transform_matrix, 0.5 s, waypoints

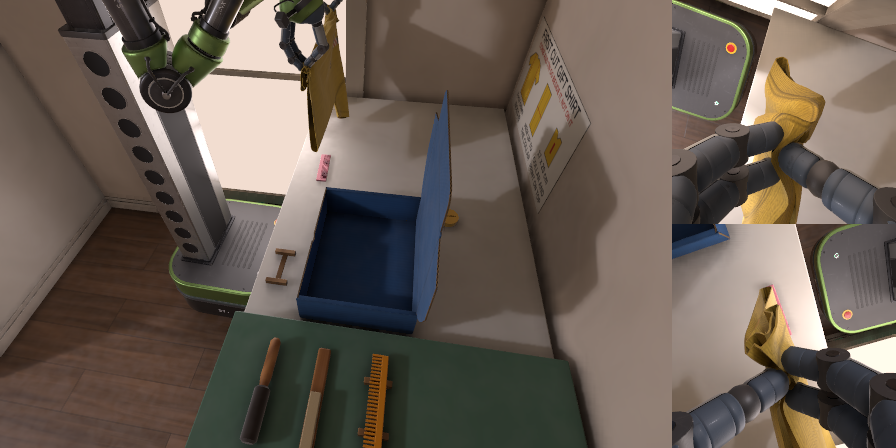R 400 -109 326, -1 0 -100, -98 18 1, 0, tips 0 -6 141, 12 7 144, -12 7 144. L 390 197 325, -2 0 -100, 97 25 -2, 0, tips 0 6 142, 12 -9 145, -12 -8 145. Base. Camera 625 -883 730, -14 63 -76, 98 19 -2
right matrix: -0.179 -0.984 -0.010 0.400 -0.984 0.179 0.000 -0.109 0.002 0.010 -1.000 0.326; gripper: 0.000; thumb: 0.000 -0.006 0.141; index: 0.012 0.007 0.144; middle: -0.012 0.007 0.144
left matrix: -0.251 0.968 -0.017 0.390 0.968 0.251 -0.004 0.197 0.001 -0.018 -1.000 0.325; gripper: 0.000; thumb: 0.000 0.006 0.142; index: 0.012 -0.009 0.145; middle: -0.012 -0.008 0.145
base: 0.000 0.000 0.000

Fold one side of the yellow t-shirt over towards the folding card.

right matrix: -0.183 -0.978 -0.105 0.374 -0.983 0.184 -0.003 -0.109 0.022 0.103 -0.994 0.314; thumb: 0.000 0.009 0.133; index: 0.012 -0.007 0.137; middle: -0.012 -0.007 0.137
left matrix: -0.251 0.952 -0.177 0.361 0.967 0.255 -0.004 0.198 0.041 -0.172 -0.984 0.315; thumb: 0.000 -0.011 0.132; index: 0.012 0.007 0.138; middle: -0.012 0.007 0.137
